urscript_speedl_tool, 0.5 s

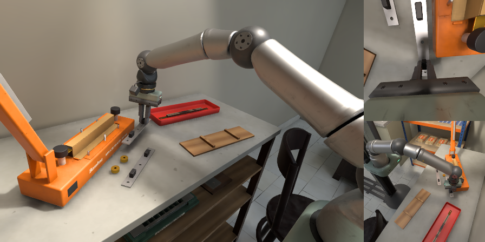R -93 409 788, 0 100 0, -97 -1 24, 11. Base. Camera 465, 6 45 89, 99 -13 0

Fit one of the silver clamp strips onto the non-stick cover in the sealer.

speedl(in_tool([0.115, 0.090, -0.151, -0.07, 0.01, 0.00]), a=5)
rq_move(255)
set_base([0.000, 0.000, 0.000])
